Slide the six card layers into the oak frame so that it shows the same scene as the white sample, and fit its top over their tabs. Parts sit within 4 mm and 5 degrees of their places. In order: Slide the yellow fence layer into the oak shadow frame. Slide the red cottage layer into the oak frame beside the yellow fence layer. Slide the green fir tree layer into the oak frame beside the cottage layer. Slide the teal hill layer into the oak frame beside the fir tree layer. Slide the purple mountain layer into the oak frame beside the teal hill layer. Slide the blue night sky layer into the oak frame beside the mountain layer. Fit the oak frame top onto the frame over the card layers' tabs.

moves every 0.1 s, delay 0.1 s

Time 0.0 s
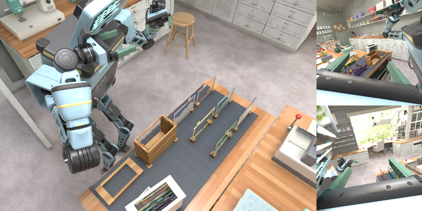C552 R473619419579507561561497421110e439671333 L501664498501508400407537502110e478731573

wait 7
B501502496
B503506486
B506511473
B510516460
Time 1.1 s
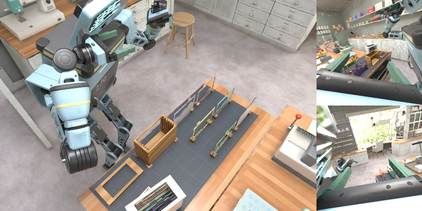C552 R473619418581506559559497419110e438671333 L503664496499508400407538504110e481731573

B513521448
B516525439
B518528431
B519529428
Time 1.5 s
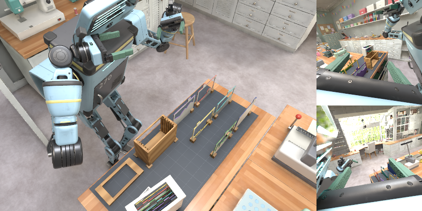C552 R474619415589507545545497411110e426671336 L516664487482508402409538519110e504731567

B519530426
B518529427
B518527430
B516525436
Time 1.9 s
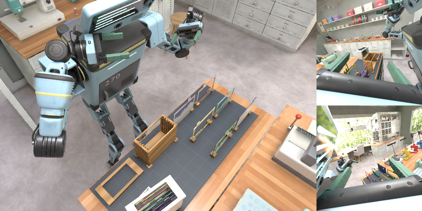C552 R474619411597507524524497403110e409671344 L531664472461508408416537539110e537731552

B514522445
B511518455
B508514467
B504508480
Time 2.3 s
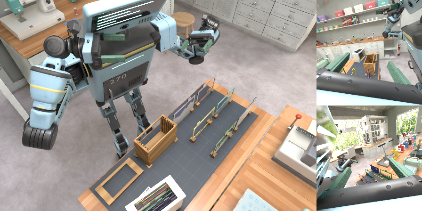C552 R473619407599507508508497400110e398671352 L539665458447508416423537552110e559731535

hold
hold
hold
hold
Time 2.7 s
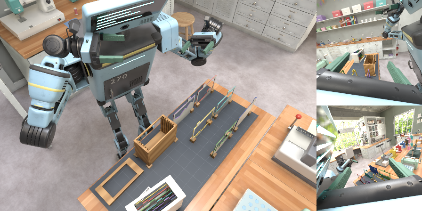C552 R472619407600507506506497400110e396671355 L539664457445508417424538554110e563731531

hold
R500503498499499501500 L501503496502500499497
R497508496499498503500 L500506489505499498488
R494515492498497505500 L501510480509499496500
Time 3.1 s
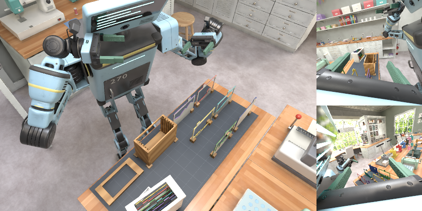C552 R472620406599508507507496400110e395672354 L540665455445510417425537554100e563730532

R493521489496495507500 L502515472513499495490
R491529484495494511500 L503518466516498494500
R489534481494493513500 L504519464517498493490
R488535481494492512500 L504518467516498493500e526451499
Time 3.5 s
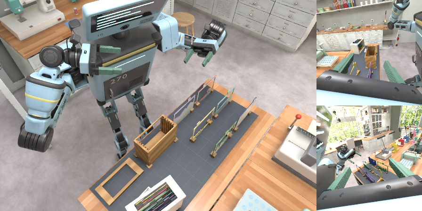C552 R469631400597521513515492402110e390680355 L541672443448531420426531560082e572717535

R489533482495492512500 L504517471514498494500e521464485
R490531482495493512500 L505517473513498495490e516480470
R489532482495493512500 L505517472514498495500e513493454
R488533482494493512500 L503516470515498494490e511495447
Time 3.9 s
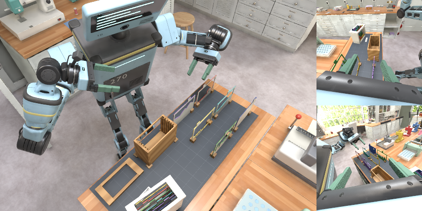C552 R464645393589539522529488405110e384689357 L543680430454552428428524565068e582702528

R487537479494492513500 L503518467516498493500e508492445
R486539478493492514500 L504519466517498493490
R485540477493492515500 L504520466518498493500
R485539477493491515500 L504520465518498493490
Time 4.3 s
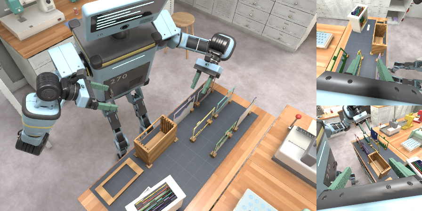C552 R458662384577558527542486410110e378696360 L544688416462573443428515568048e585699505

R485539477493491515500e482499506 L505521463517498493500
R486539477493491515500e475490506 L505522462517498493491
R485538477493491515500e475485506 L504522468516498493500
R485537477493492514500e481486505 L503522475514498494500e492483469
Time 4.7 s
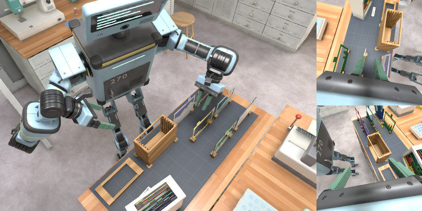C552 R452679373557576530557489418110e370695363 L546697400471589464427504568028e582694482

R485536477493492514500e485487504 L503521484510498496500e496488484
R486536478494492513500e488488503 L502520491505499497500
R488531480494493512500e493490501 L501516497
R490526483495494510500e497492500 L500512499500500500497
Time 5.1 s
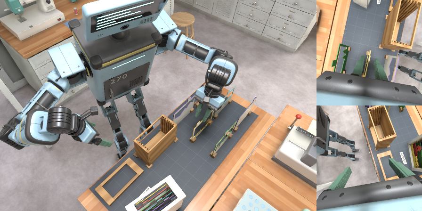C552 R445695363537589528568495427110e363690364 L547706394478594475426500567028e580690473

R492521486496495508500e499493500 L500507500
R493516489497496507500e501496499 L500503500
R495511493498498505500
R498507496498499502500
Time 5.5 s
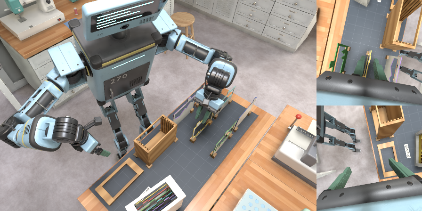C552 R441704358524594526573500432110e363687364 L547709394478594475426500567025e579692473

R499502498499499501500
hold
hold
L499506502
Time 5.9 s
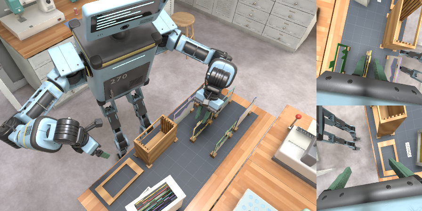C552 R441705357522594525574500433110e363687364 L547709394478594475426500567025e580692473

L498512503501500500500
L498515503
L499514501
L500512500
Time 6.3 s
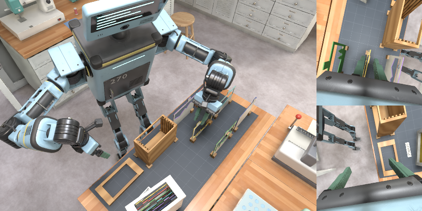C552 R441705357522594525574500433110e363687364 L546714395478594476426500567025e580694475

L501508500
L501504500
L500501500
hold
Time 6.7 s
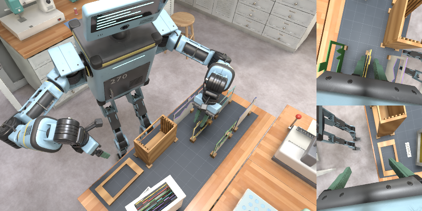C552 R441705357522594525574500433110e363687364 L546717395478594476426500567025e580696476

L500500500500500499475
L500500500
hold
hold
hold
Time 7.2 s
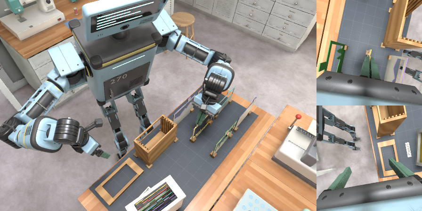C552 R441705357522594525574500433110e363687364 L546717395478595476426500567002e580696476

hold
L500494500
L500486500
L500476500
L499468500
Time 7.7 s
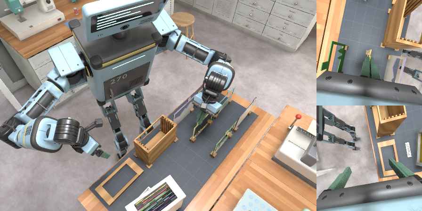C552 R441705357522594525574500433110e363687364 L546714395478595476426500568001e580694475

L496459500e502469492
L493452498e502458492
L486451496500500501500e498455489
L477455495500501501500e494457487
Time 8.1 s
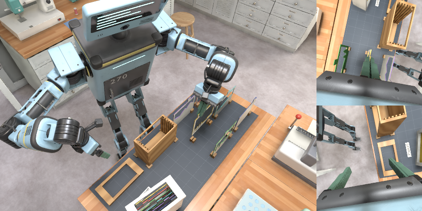C552 R441705357522594525574500433110e363687364 L545697394479595476426501567001e580682471

L469460492e489464482
L462468489e483473475
L455477488
L452484487
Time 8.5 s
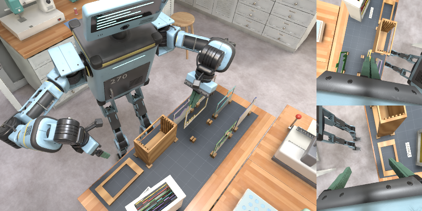C552 R441705357522594525574501433110e363687364 L532680391478595476426500568001e575666463

R500501500 L451491486
L450495486
L450498486
L450500486
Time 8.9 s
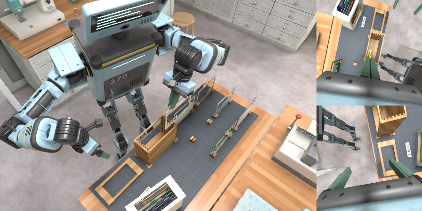C552 R441705357522594525574500433110e363687364 L511675385478595476426500568001e565660451

L452502487500500500500
L457502488
L466503491
L476506494
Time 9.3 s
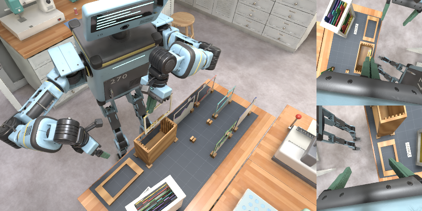C552 R441705357522594525574500433110e363687364 L490675380478595476426500568001e552657441

L488508496
L497508499
L500507500
L501505500
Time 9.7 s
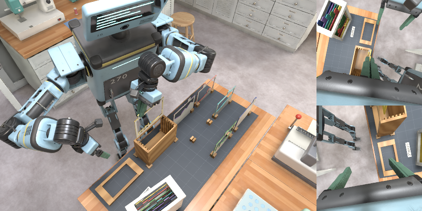C552 R441705357522594525574500433110e363687364 L484678378478595476426500568001e548658438

hold
L500501500
hold
hold
hold
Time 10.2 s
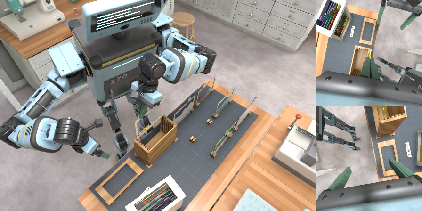C552 R441705357522594525574500433110e363687364 L484680378478594476426500568001e548659438

L500501500
L501503499
L502505498
L502505498
L501505499
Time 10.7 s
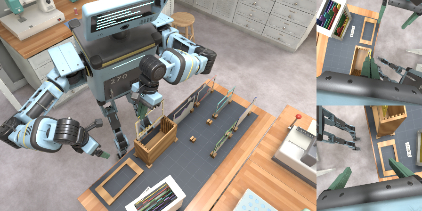C552 R441705357522594525574500433110e363687364 L484681377478594476426500568001e549660438

L500505500
L500505500
L500504500
L500504500
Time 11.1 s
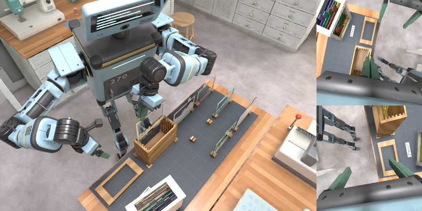C552 R441705357522594525574500433110e363687364 L484683377478594476426500568001e549661438

L500504500
L500505500
L500504500
hold
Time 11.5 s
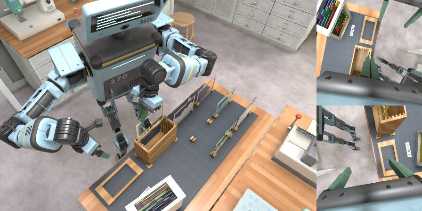C552 R441705357522594525574500433110e363687364 L484685377478594476426500568001e550662438

hold
L499506501500500499500
L499513501
L499524500499500499500
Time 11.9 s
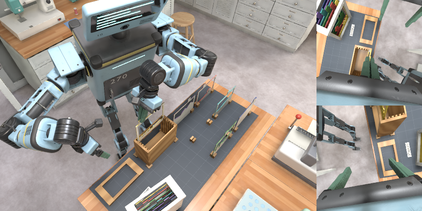C552 R441705357522594525574500433110e363687364 L484687377479595476426501568001e550663438

L500534500
L500540500
L500540500
L500535500
